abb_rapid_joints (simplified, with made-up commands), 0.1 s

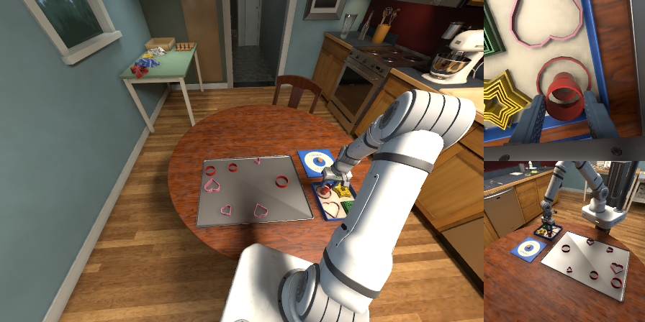R joints 10 40 109 0 31 -23, 562 -89 822, 0 0 -100, -24 97 0, 41. Torso joints 488. Base. Camera -2 176 1517, 62 22 -75, 33 -94 0
MoveAbsJ [10.0,39.7,109.0,-0.4,31.1,-23.3], v10, fine, tool0;
g_MoveTo 41.5;
Set_torso [488.1];
Set_base [0.0,0.0,0.0];

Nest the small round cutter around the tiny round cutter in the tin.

MoveAbsJ [10.1,40.7,108.9,-0.4,30.3,-23.9], v40, fine, tool0;
g_MoveTo 37.7;
Set_base [0.2,0.0,0.0];
